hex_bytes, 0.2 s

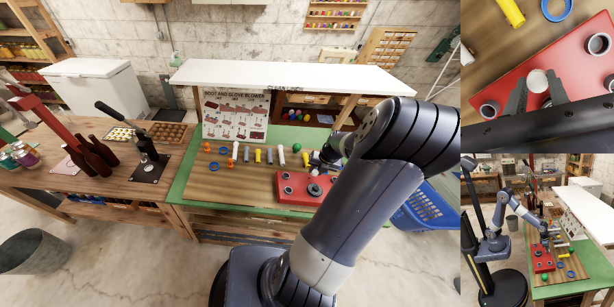R 397 586 431, 7 98 17, 92 0 -39, 31. Base. Camera 703, 0 73 68, 100 0 0

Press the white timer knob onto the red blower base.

7C07B386E7F67F17CDFFF800800800
